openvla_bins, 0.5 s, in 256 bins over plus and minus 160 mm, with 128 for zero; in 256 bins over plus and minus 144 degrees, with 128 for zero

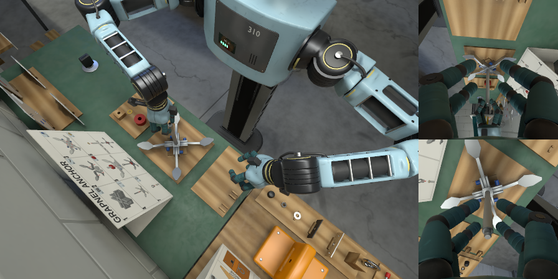R -150 -52 714, -2 38 93, 20 -90 38, 20, tips 19 -18 131, 19 18 131, -19 19 131, -19 -19 131. L 95 90 621, -40 9 91, -58 74 -33, 30, tips 18 23 131, 19 -23 131, -19 -24 131, -19 23 131. Base. Camera 843, 3 -38 -92

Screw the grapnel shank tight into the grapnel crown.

134 140 123 129 107 78 48 128 128 128 128 128 128 128 128 128 128 128 128 128 128 128 128 128 128 68 128 128 128 128 128 128 128 128 128 128 128 128 128 128 128
